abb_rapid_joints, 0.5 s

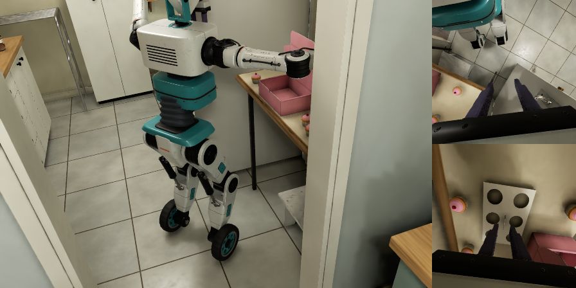R joints 86 92 -78 68 102 -94 -77, 364 -637 962, 15 21 -97, -81 59 0, 29. L joints 130 38 -96 111 126 -96 74, 348 132 1119, 0 0 -100, 0 100 0, 55. Torso joints 348. Base. Camera -1061 -1085 1679, 63 54 -56, 60 -80 -9
T_ROB_R: MoveAbsJ [85.9,91.6,-78.2,67.6,102.1,-94.0,-76.7], vmax, fine, tool0;
T_ROB_R: g_MoveTo 29.5;
T_ROB_L: MoveAbsJ [129.5,37.5,-95.9,111.1,125.9,-95.9,73.8], vmax, fine, tool0;
T_ROB_L: g_MoveTo 55.3;
Set_torso [347.8];
Set_base [0.0,0.0,0.0];

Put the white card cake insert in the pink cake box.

T_ROB_R: MoveAbsJ [80.3,91.7,-82.7,70.2,105.8,-84.4,-76.5], vmax, fine, tool0;
Set_base [-0.1,0.1,0.0];
